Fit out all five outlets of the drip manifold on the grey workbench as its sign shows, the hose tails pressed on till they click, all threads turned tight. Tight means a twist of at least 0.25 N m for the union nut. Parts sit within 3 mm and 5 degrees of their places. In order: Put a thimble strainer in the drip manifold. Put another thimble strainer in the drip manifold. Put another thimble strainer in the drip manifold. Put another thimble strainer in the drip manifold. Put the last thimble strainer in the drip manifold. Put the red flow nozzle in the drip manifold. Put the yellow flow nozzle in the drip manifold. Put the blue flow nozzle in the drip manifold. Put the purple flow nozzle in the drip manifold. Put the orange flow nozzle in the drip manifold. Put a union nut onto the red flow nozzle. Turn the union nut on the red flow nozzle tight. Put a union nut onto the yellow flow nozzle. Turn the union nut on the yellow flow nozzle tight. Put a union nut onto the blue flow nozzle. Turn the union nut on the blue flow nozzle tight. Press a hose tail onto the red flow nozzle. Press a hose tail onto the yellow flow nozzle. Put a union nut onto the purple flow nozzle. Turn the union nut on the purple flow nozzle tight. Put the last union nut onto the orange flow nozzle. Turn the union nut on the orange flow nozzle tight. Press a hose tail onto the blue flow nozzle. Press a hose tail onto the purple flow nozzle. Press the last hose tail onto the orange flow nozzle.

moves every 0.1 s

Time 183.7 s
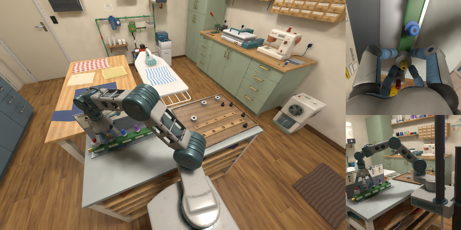C546 R409652356500600500494500400046t500468657i533500657m500533657r467500657e474568332 E477546

R500500500500447500500t500503500m500496500r504500500
R499500500500466500500t500503500i497500500m500496500r504500500
Rt500503501i497500501m500496501r504500501
Rt500503500m500501500r504500500
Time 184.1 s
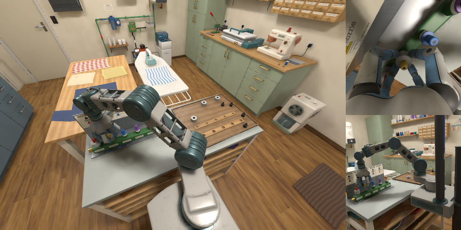C546 R409652356501600500534500406040t500471657i531500657m500529658r471500658e474569332 E477546

Rt500499500i501500500m500501500r502500500
Rt500505498i492500497m500490496r508500496
Rt500510496i484500493m500481493r517500493
Rt500513494i480500491m500478490r521500490
R501500500500513500500t500514494i479500490m500478490r522500489
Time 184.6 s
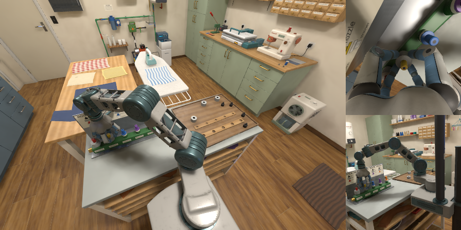C546 R409652356501600500532500405036t500472656i529500657m500528657r474500657e474569332 E477546

R501499500500535500500
R501499500500551500500t500513495
R501499500500557500500
R501499500500558500500r521500490
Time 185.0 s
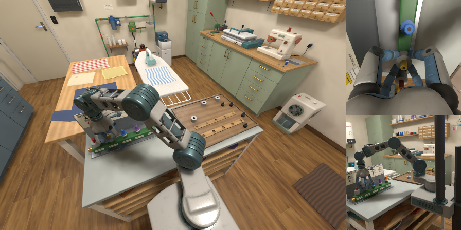C546 R409652356500600500472500404036t500473656i529500657m500527657r474500657e474568331 E477546

R501499500500558500500
R501499499500558500500e500500500
R500499499500558499500
R500499499500557499500
